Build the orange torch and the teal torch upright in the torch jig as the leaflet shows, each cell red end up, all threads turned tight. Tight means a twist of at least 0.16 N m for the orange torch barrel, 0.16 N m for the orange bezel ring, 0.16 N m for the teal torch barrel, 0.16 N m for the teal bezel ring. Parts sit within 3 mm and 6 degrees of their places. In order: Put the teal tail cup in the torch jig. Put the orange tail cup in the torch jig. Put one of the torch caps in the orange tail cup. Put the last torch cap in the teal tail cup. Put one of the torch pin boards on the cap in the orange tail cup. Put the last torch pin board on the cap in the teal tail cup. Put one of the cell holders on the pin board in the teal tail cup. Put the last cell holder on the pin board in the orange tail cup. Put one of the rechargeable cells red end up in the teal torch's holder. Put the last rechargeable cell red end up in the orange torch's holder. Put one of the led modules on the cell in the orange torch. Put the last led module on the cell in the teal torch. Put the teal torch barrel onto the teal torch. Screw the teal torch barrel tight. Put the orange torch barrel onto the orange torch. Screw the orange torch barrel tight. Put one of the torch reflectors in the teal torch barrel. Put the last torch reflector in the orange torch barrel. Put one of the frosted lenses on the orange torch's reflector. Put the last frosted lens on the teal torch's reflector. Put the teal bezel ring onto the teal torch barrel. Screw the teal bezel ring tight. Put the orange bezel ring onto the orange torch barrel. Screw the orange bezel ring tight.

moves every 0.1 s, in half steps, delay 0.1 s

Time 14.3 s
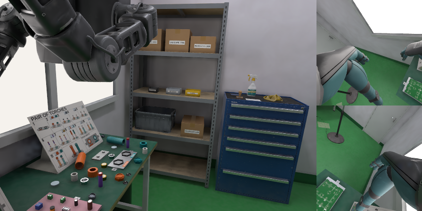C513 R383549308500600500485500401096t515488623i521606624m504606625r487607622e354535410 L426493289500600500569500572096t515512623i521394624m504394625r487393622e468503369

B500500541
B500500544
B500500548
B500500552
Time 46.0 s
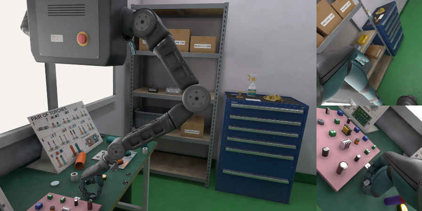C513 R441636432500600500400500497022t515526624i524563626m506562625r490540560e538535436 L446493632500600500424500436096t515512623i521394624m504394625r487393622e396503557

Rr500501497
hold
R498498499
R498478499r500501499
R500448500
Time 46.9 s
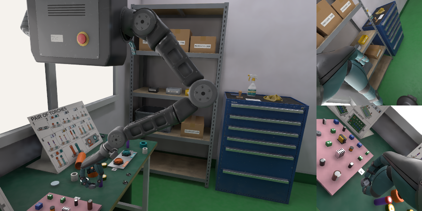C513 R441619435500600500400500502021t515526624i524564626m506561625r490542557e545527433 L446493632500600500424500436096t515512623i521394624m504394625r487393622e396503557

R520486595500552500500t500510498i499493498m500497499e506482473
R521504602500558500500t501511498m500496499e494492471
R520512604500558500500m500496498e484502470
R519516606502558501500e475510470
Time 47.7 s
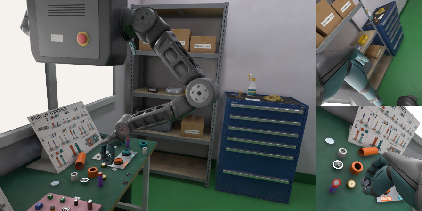C513 R449620476500600500430500572021t514526624i524563626m507561625r490543556e537529423 L446493632500600500424500436096t515512623i521394624m504394625r487393622e396503557

R519514606500558500500
R521514602502556501500e438540497
R516520582502546499500e443536504
R510530553501530498500e453528505
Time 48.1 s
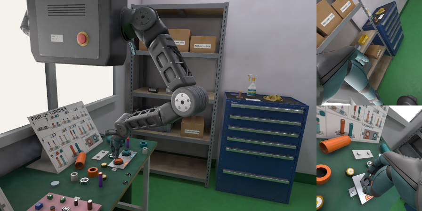C513 R453623497499600500464500593021t514526624i524563626m507561625r490543556e526537422 L446493632500600500424500436096t515512623i521394624m504394625r487393622e396503557

R505528526500514500500
Rt502507498i500495498m499498499
hold
R500500500501500498500
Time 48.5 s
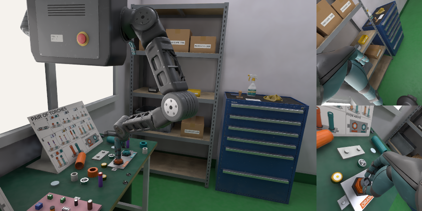C513 R454627502500600500473500596021t515526624i524563625m506561625r490543556e522539423 L446493632500600500424500436096t515512623i521394624m504394625r487393622e396503557

Rt501508499m500498500
hold
R499502498506502493500
R495504496513502483500
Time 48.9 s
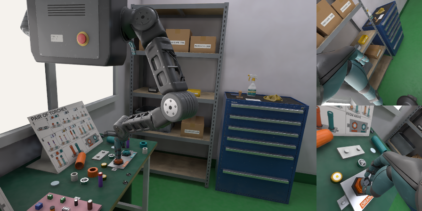C513 R454627502500600500474500596021t515526624i525563625m506561625r490543556e521539423 L446493632500600500424500436096t515512623i521394624m504394625r487393622e396503557

R492508493514502481500
R495508496510502488500
R501510498506502493500
R502510501
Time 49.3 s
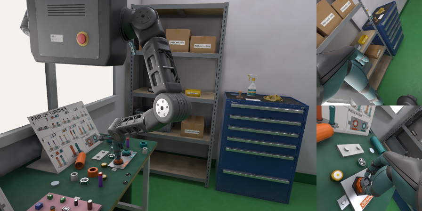C513 R454628501510599508475495597021t515526624i525563625m506561625r490543556e515540419 L446493632500600500424500436096t515512623i521394624m504394625r487393622e396503557

R500510500
R502510501
R500508500
hold
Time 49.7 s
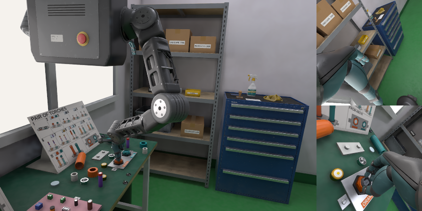C513 R454630502512599509475494597021t515526624i525563625m506561625r490543556e513541419 L446493632500600500424500436096t515512623i521394624m504394625r487393622e396503557

R500500500t502510498i498494499m500497499
hold
hold
Ri499493498
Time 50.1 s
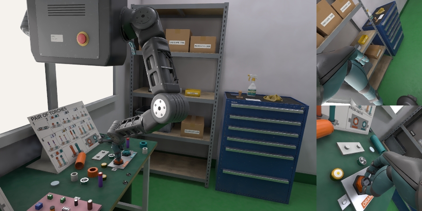C513 R454630502512599509475494597021t515526625i524564626m506561625r490543556e513541419 L446493632500600500424500436096t515512623i521394624m504394625r487393622e396503557

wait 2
Rt501506499i499496499m500498500
Rt500501500i500499500m500499500
Rt500498500i500502500m500502500
Rt500496500i500504500m500504500
Rt500493500i500510500m500511500r500499501
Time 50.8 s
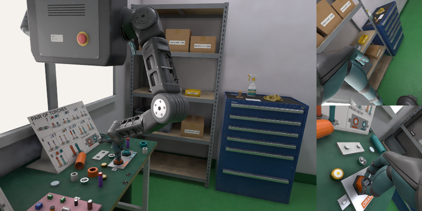C513 R454630502512599509475494597024t515524625i524565626m506562625r490543556e513541419 L446493632500600500424500436096t515512623i521394624m504394625r487393622e396503557

Rm500512500r500499505
Rt500498500m500508500r500499505
Ri500501500r500499505
Rr500499505
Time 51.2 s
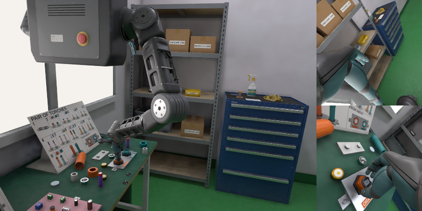C513 R454630502512599509475494597040t515519625i524574626m506574625r490542560e513541419 L446493632500600500424500436096t515512623i521394624m504394625r487393622e396503557

Rr500499504
Rr500499503
hold
hold
hold
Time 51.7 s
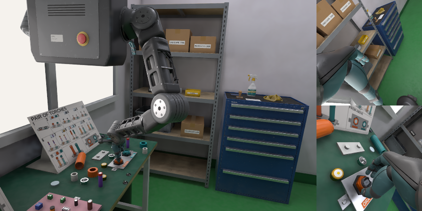C513 R454630502512599509475494597039t515520625i524573626m506574625r490540566e513541419 L446493632500600500424500436096t515512623i521394624m504394625r487393622e396503557

R501488498
R501462498
R501434498
R500414500
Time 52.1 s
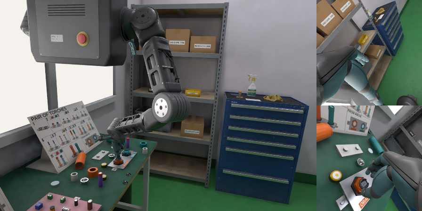C513 R454625501512599509475494597039t515520625i524573626m506574625r490540566e514540418 L446493632500600500424500436096t515512623i521394624m504394625r487393622e396503557

R499402502
R500400500e528480489
R500400500e527482493
R500402500e519486491
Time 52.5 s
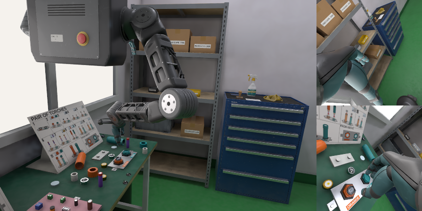C513 R454603502512599509475494597039t515520625i524573626m506574625r490540566e521535414 L446493632500600500424500436096t515512623i521394624m504394625r487393622e396503557

R498408499
R500424500
R500446500
R500474500
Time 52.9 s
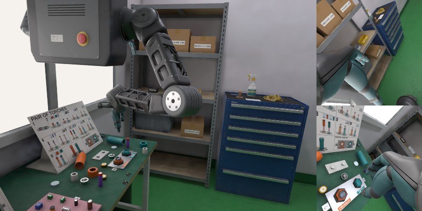C513 R454587502512599509475494597039t515520625i524573626m506574625r490540566e522533413 L446493632500600500424500436096t515512623i521394624m504394625r487393622e396503557

hold
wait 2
R500506500 L500504500
R500516500e503516503 L500516500e500516500
R500528500e503532503 L500530500e500530500
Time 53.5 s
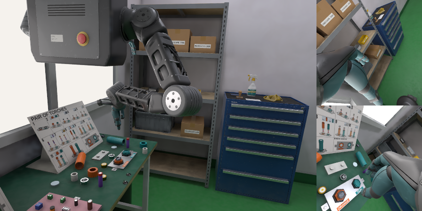C513 R454586501512599509475494597039t515520625i524573626m506574625r490540566e522533412 L446494632500600500424500436096t515512623i521394624m504394625r487393622e396503557

R500542500e502542501 L500544500e500542500
R500550500e500542500 L500550500e499548498
R500552500e500544500 L500552500e499550498
R500550500e500544500 L500550500e499548498
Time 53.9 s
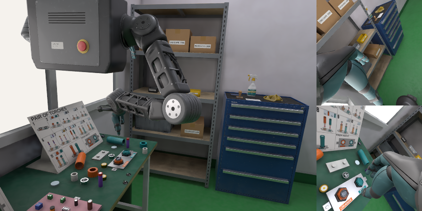C513 R454596501512599509475494597039t515520625i524573626m506574625r490540566e523543413 L446503632500600500424500435096t515512623i521394624m504394625r487393622e396513557

R500542500e500542500 L500540500e500542500
R500540500e500542500 L500540500e500542500
R500542500e500542500 L500540500e500542500
R500544500e500542500 L500544500e500544500
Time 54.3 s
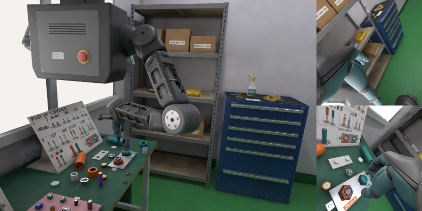C513 R454605501512599509475494597039t515520625i524573626m506574625r490540566e523551413 L446512632500600500424500435096t515512623i521394624m504394625r487393622e396522557

R500542500e500542500 L500544500e500542500
R500542500e500542500 L500542500e500542500
R500540500e500542500 L500540500e500540500
R500540500e500542500 L500538500e500540500
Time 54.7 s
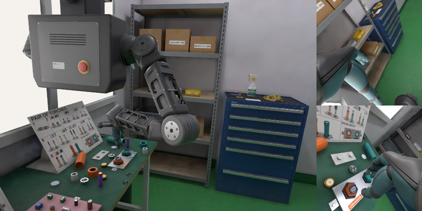C513 R454614501512599509475494597039t515520625i524573626m506574625r490540566e523560413 L446521632500600500424500436096t515512623i521394624m504394625r487393622e396531557

R500540500e500542500 L500540500e500542500
R500542500e500542500 L500542500e500542500
R500536500e500542500 L500538500e500540500
R500526500e501538498 L500526500e501530502
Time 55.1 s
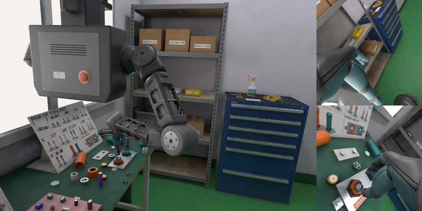C513 R454621501512599509475494597039t515520625i524573626m506574625r490540566e523567413 L446529632500600500424500435096t515512623i521394624m504394625r487393622e396537557

Re501522498
L500502500
hold
hold
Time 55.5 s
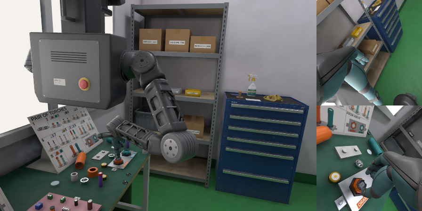C513 R454624501512599509475494597039t515520625i524573626m506574625r490540566e523572413 L446532632500600500424500436096t515512623i521394624m504394625r487393622e396541557

R500502500
R499502504t500499500i500501500m500501500
R488498528499498502500
R473494557
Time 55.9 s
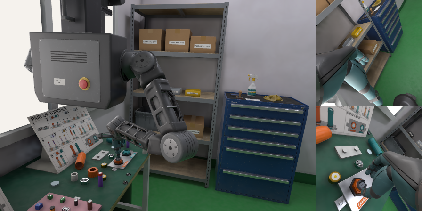C513 R454625502512599509475494597039t515520625i524574626m506574625r490540566e522572413 L446532632500600500424500436096t515512623i521394624m504394625r487393622e396541557

R461494584497498503500
R454496595497498503500
R453494599497498503500
R453494599497498503500
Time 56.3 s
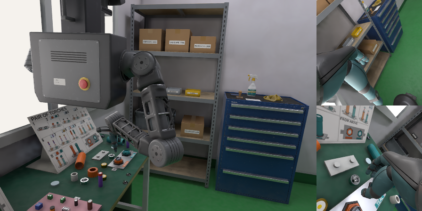C513 R444623521509599507474496596040t515519625i524574626m506575625r490540566e509585428 L446532632500600500424500435096t515512623i521394624m504394625r487393622e396541557

R452494601497498503500
R452494601498498506500e456528608
R453494599498498506500e474518619
R455494599497498503500e468510611
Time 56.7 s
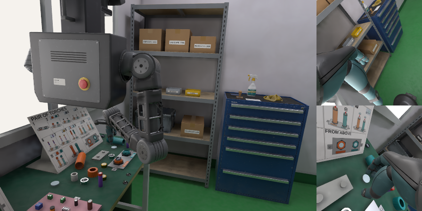C513 R434622542506600505472497596040t515519625i524574626m506575625r490540566e499591450 L446532632500600500424500435096t515512623i521394624m504394625r487393622e396541557

R453494599497498503500e453502599
R451494598498498506500
R453494599498498506500e459486598
R455494599499498504500e483474618
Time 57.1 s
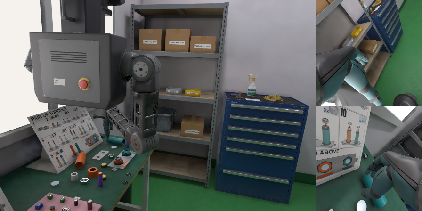C513 R424621562504600503471498596040t515519625i524574626m506575625r490540566e489590471 L446532632500600500424500435096t515512623i521394624m504394625r487393622e396541557

R452492601499498504500e500460631
R454492601499498504500e501446632
R453494599496498505500e495434626
R454498595e486428613
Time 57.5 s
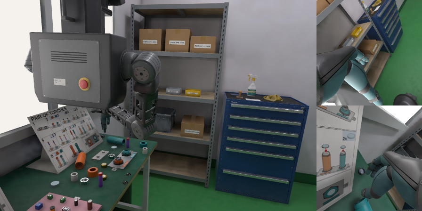C513 R414620583502600501470500595040t515519625i524574626m506575625r490540566e488580498 L446532632500600500424500435096t515512623i521394624m504394625r487393622e396541557

R466510575499498504500e484438583
R478522548e487456551
R492522521e495478524
hold
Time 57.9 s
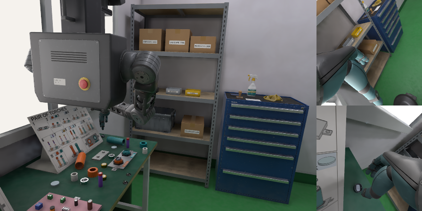C513 R409622594501600500469500595040t515519625i524574626m506575625r490540566e485571510 L446532632500600500424500435096t515512623i521394624m504394625r487393622e396541557

hold
hold
R500524500e503496503
R500544500e504492507
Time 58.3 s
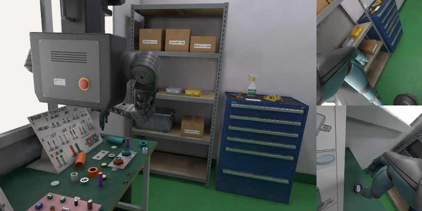C513 R409623594500600500469500595040t515519625i524574626m506575625r490540566e485570510 L446532632500600500424500436096t515512623i521394624m504394625r487393622e396541557

R502550499e503490511
R501544498e503488511
R500540500e501488513
R500534500e499488512
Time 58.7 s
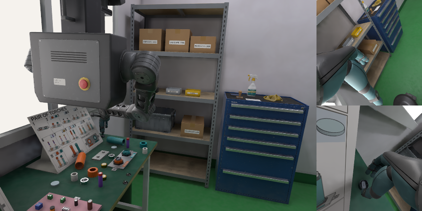C513 R409634594500600500469500595040t515519625i524574626m506575625r490540566e485567513 L446532632500600500424500436096t515512623i521394624m504394625r487393622e396541557

R500520500e500492508
hold
hold
hold
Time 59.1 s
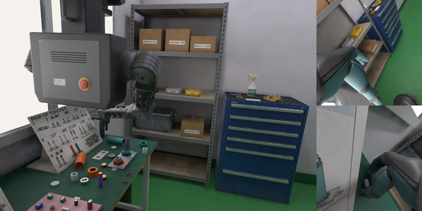C513 R409637594500600500469500595040t515519625i524574626m506575625r490540566e485566514 L446532632500600500424500436096t515512623i521394624m504394625r487393622e396541557

Rt500506500i500493500m500495500
hold
Rt500506500i500493500m500495500e502492507
Rt500505500i500493499m500495500
Rt500505500i500493500m500495500
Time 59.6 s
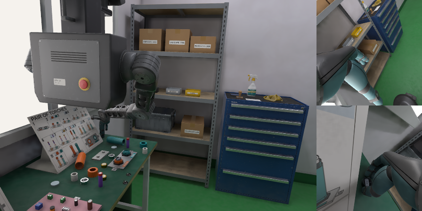C513 R409637594500600500469500595029t515525625i524568626m506570625r490540566e485566515 L446532632500600500424500436096t515512623i521394624m504394625r487393622e396541557

Rt500505500i500493500m500495500
Rt500500499i499499500m500495500
Rt500505499i499496499m500499500
Rt501510498i499495498m500498499r500500499
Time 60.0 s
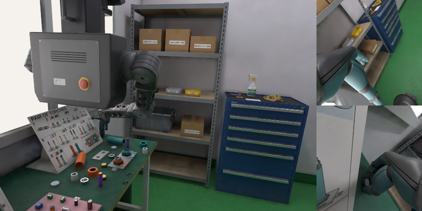C513 R409637594500600500469500595023t515526625i524563626m506565626r490540566e485565515 L446532632500600500424500436096t515512623i521394624m504394625r487393622e396541557

Rt501513497i499494498m500497498r500500497
Rt501510497m500497498
Rr500500497
Rt501509498r500500497
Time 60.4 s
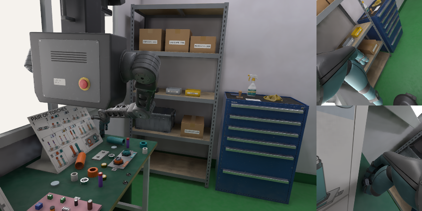C513 R409637594500600500469500595022t515528624i524563626m506565625r490540563e485565515 L446532632500600500424500436096t515512623i521394624m504394625r487393622e396541557

hold
Rr500500497
hold
R500500500r500501497
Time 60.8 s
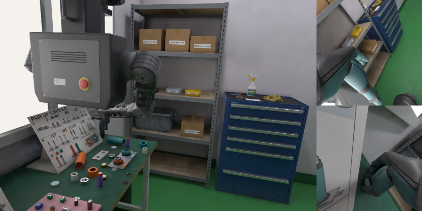C513 R409637594500600500469500595022t515527624i524563626m506565625r490540560e485565515 L446532632500600500424500436096t515512623i521394624m504394625r487393622e396541557

hold
R501480498
R501446498t501510498r500501499
R513424483500508500500t501509498
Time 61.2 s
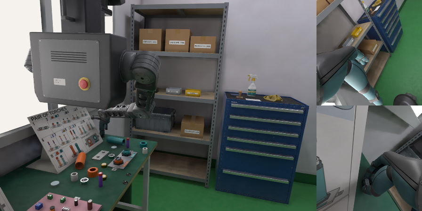C513 R409634594500600500469500595022t515528624i524563626m506566625r490541557e487565516 L446532632500600500424500436096t515512623i521394624m504394625r487393622e396541557

R533426458500520500500r500501499
R555450433500532500500t501510498m500496499r500501499
R566480415498540499500t501511497i499494498m500495498e570530460
R570500410498542499500t501512497i499493498
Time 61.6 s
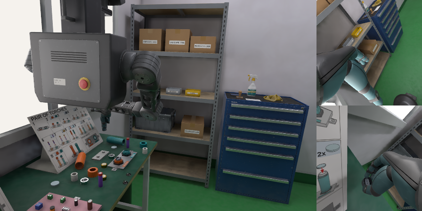C513 R417621584500600501484499599021t515528624i524563626m506566625r490543556e501569511 L446532632500600500424500436096t515512623i521394624m504394625r487393622e396541557

R570506408498544499500m500494498
R571506406500544500500
R571506406500544500500
R573508407498544499500t500505499i500498500e543524438
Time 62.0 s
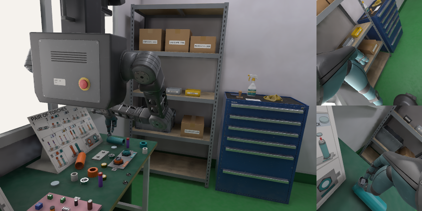C513 R431621566499600501515499599006t516538622i523556624m506561623r490543556e511576498 L446532632500600500424500436096t515512623i521394624m504394625r487393622e396541557

R572508408498544499500t499496503i501500502m500499502r500497510e541520439
R560506424498536499500t499496503i501499502e531516449
R531504459t499498502i500497501m500498502
R507502490499506498500t500504500i500494499m500496500
